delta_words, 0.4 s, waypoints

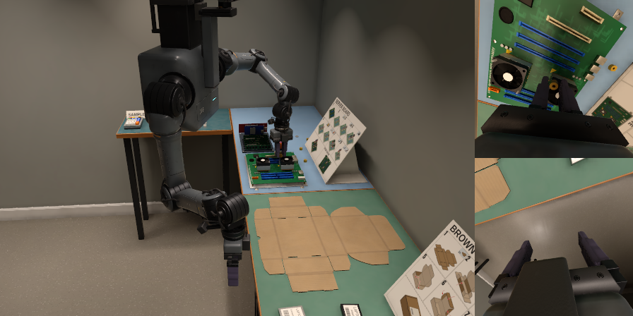R -19 798 886, 0 100 0, -4 0 -100, 94. L 191 811 1670, 0 100 0, 95 0 30, 23. Base. Camera 897, -1 45 90, 100 1 0

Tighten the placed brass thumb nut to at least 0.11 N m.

R right 0 L right 0 ccw 52
